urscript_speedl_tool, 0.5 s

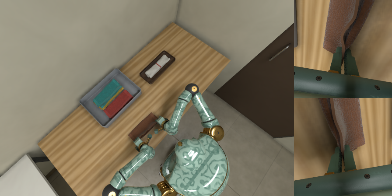R 54 1140 206, -41 84 36, -57 -54 61, 7. L -98 1139 64, -38 84 39, 62 55 -56, 8. Base. Camera 1180, -2 94 33, 100 2 0

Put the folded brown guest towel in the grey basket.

speedl(in_tool([-0.003, 0.093, -0.066, -0.02, -0.01, -0.01]), a=5) # right
rq_move(243) # right
speedl(in_tool([0.012, -0.087, -0.070, 0.01, 0.00, 0.00]), a=5) # left
rq_move(242) # left
set_base([0.000, 0.000, 0.000])
